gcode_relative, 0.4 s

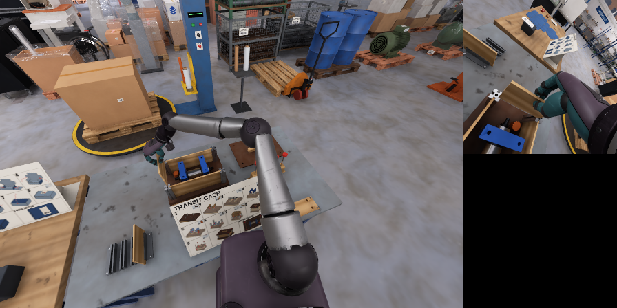R 496 476 1081, 1 5 -100, -30 95 5, 1, tips 15 37 124, 24 53 125, 6 53 125, -10 42 56, -22 42 51. Base. Camera 20 152 1701, 63 -4 -77, -6 -100 0

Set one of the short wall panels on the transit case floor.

G91 G1 X0.3 Y0.3 Z-5.3 A0.0 B0.0 C0.0 S0.0
